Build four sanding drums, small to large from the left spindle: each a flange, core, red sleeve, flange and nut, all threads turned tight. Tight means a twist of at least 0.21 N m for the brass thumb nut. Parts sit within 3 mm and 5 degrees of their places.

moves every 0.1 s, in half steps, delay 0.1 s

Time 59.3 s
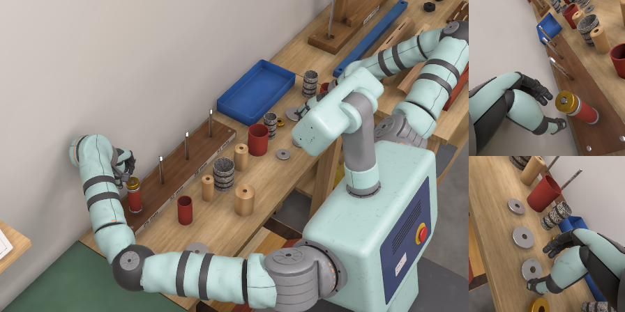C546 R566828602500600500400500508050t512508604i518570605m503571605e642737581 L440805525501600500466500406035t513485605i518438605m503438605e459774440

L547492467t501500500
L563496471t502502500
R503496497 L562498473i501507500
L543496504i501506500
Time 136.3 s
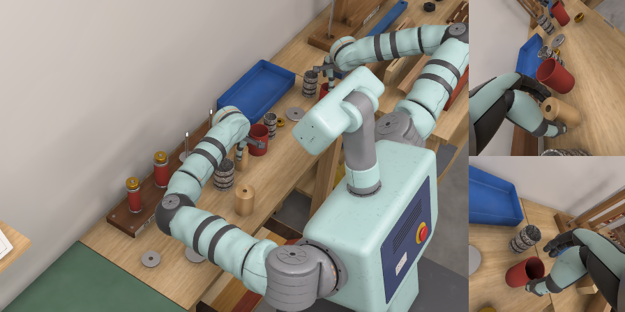C546 R577812630500600501495499600054t513506605i518573606m503573605e643738581 L514819566500600499479499402047t513490605i518431606m503431606e476778476

Lt500495500i500505500m500506500
Lt500496500i500505500m500504500
Lt500500499m500501500
Lt501494499i500507499m500503499
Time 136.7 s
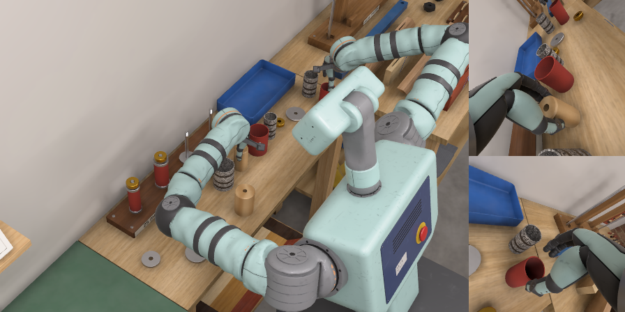C546 R577812630500600501495499600054t513506605i518573606m503573605e643738581 L513820566500600500479500402034t513485605i518438606m503439606e477779476

Lt501488497i500510497m501505498
L501494498t501483497i500511497m501506498
L499478497t501486498i499508498m500504499
L493458497500498500500t501486498i499509498m500505499
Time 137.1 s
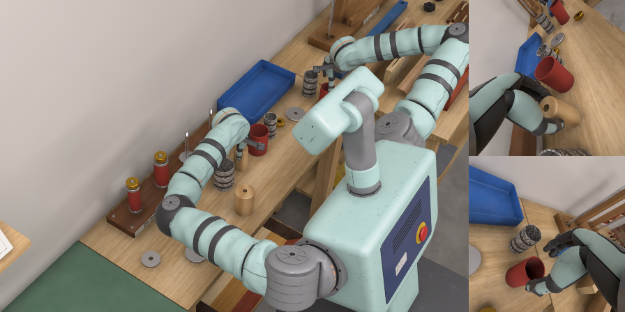C546 R577812630500600501495499600054t513506605i518573606m503573605e643738581 L513819566500600499479499402031t513485604i518441605m504441605e477779476

L473438498502494501500
L454422501502490501500
L439418502500488500500t501484497i499511498
L430420503500486500500t502483496m500506498
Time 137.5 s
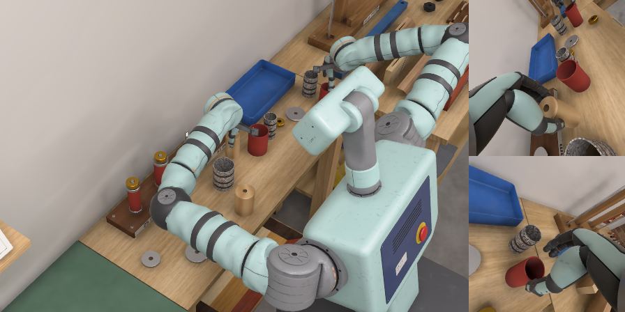C546 R577812630500600501495499600054t513506605i518573606m503573605e643738581 L506806566500600500484500401031t513485604i518441605m503441605e474772475

L424420502500484500500i500511497
L425422500500484500500
L426426501499484502500
L430434503499484502500
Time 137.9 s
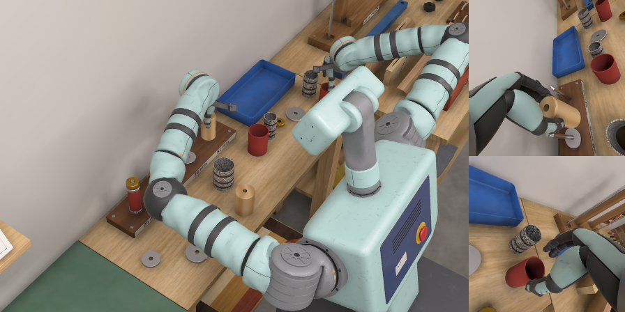C546 R577812630500600501495499600054t513506605i518573606m503573605e643738581 L489789567500600500496500400031t513484604i518441605m503441605e472762473

L444456501502488501500
L458480498502490501500
L475506499
L492522499
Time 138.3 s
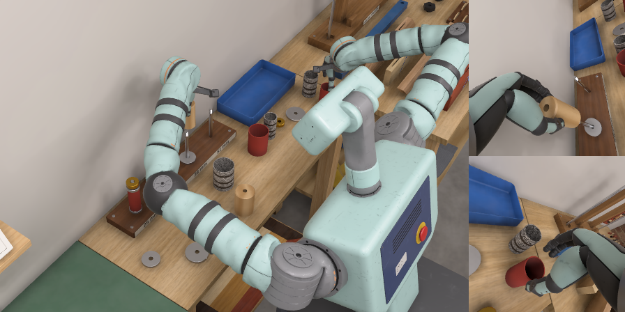C546 R577812630500600501495499600054t513506605i518573606m503573605e643738581 L477782567500600500505500400031t513484604i519441605m503441605e472756473

L501516498
L501504496
hold
hold
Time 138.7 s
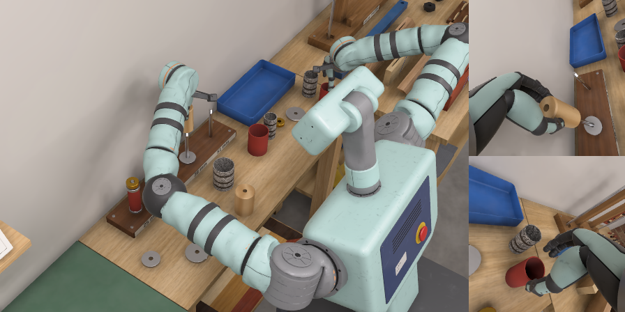C546 R577812630500600501495499600054t513506605i518573606m503573605e643738581 L477785567500600500505500400031t513484604i519441605m503441605e472758473

L501502496
L501506498499500502500
L501508498
L501510496
L501516496
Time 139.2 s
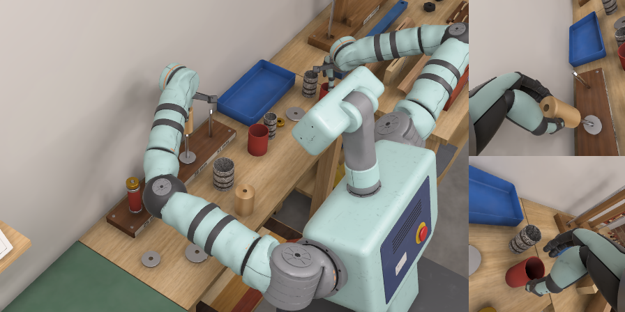C546 R577812630500600501495499600054t513506605i518573606m503573605e643738581 L477787568499600499505499400031t513484604i519441605m503441605e472759473

L501520496
L501532496
L501544496
L501552496
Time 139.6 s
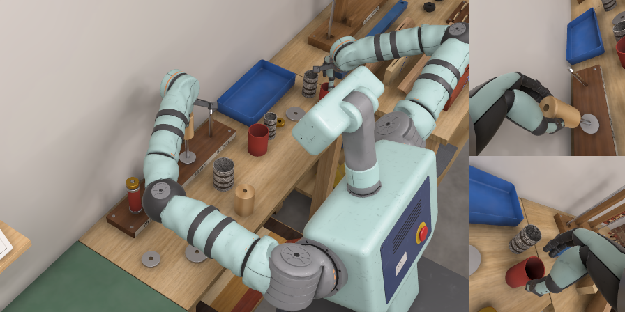C546 R577812630500600501495499600054t513506605i518573606m503573605e643738581 L477793568499600499505499400031t513484604i519441605m503441605e472763472

L501556498
L499556497
L500552496t500488498i499509498m501504499
L501540496t500496500i500503500m500501500
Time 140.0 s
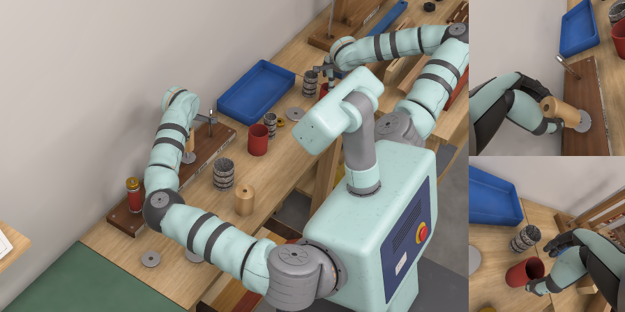C546 R577812630500600501495499600054t513506605i518573606m503573605e643738581 L477806568499600499505499400031t513484604i519441605m503441605e471770472

L501526496t500501500i500499500m500499500
L501510496t500501500i500499500m500499500
Lt500501500i500498500m500498500
Lt500502500i500498500m500498500
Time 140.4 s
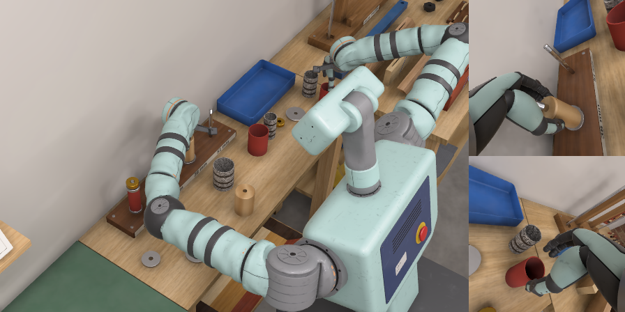C546 R577812630500600501495499600054t513506605i518573606m503573605e643738581 L477813568499600499505499400034t513486604i519439606m503440605e472774471

Lt500506500i500493500m500493500
Lt500507500i500491500m500491500
Lt500504500i499493500
hold
R501500498 L501494498
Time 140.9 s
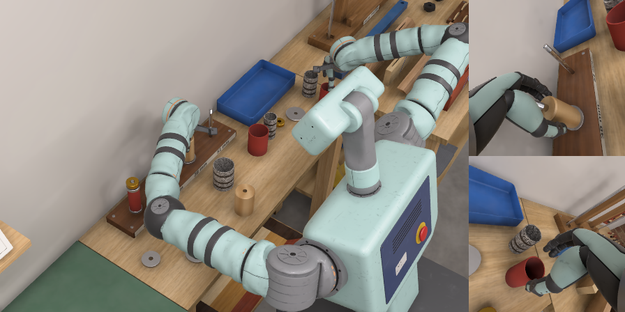C546 R577812630500600501495499600054t513506605i518573606m503573605e643738581 L477813568499600499505499400049t512492604i518431606m503431605e472774471

R501512498 L501478496
R503524497498502499500 L501458496
R503528497 L501434498
R501528498t500503500i500498500m500497500 L500416496
